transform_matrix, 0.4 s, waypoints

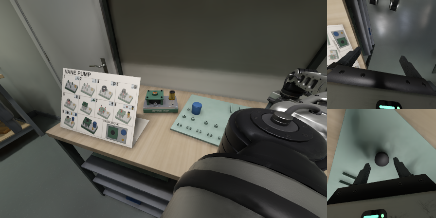R -68 -767 59, 0 0 -100, -85 53 0, 66. L 402 38 288, 0 0 -100, 0 100 0, 110. Base. Head -52 36. Camera 94 -69 436, 50 -64 -59, -79 -62 0
right matrix: -0.532 -0.847 -0.001 -0.068 -0.847 0.532 -0.004 -0.767 0.004 -0.001 -1.000 0.059; gripper: 0.066
left matrix: -1.000 0.000 0.000 0.402 0.000 1.000 0.000 0.038 0.000 0.000 -1.000 0.288; gripper: 0.110
base: 0.000 0.000 0.000
head: -0.908 0.629

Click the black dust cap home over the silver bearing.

right matrix: -0.532 -0.846 -0.001 -0.069 -0.846 0.532 -0.004 -0.767 0.004 -0.001 -1.000 0.029
head: -0.907 0.629
